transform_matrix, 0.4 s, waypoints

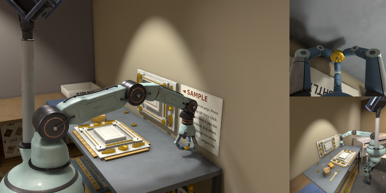R 698 38 36, 4 0 -100, -22 98 -1, 31, tips 0 -24 132, 20 11 132, -20 11 132. Base. Camera -225 -1157 755, 46 84 -27, 88 -48 1
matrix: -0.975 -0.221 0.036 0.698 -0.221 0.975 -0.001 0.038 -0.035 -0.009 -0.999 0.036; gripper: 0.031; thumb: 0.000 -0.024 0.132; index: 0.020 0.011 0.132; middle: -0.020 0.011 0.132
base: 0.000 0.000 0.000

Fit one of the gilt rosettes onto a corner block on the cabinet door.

matrix: -0.997 -0.073 0.032 0.647 -0.074 0.997 -0.006 0.111 -0.031 -0.009 -0.999 0.053; gripper: 0.016; thumb: 0.000 -0.022 0.132; index: 0.017 0.010 0.131; middle: -0.017 0.010 0.131
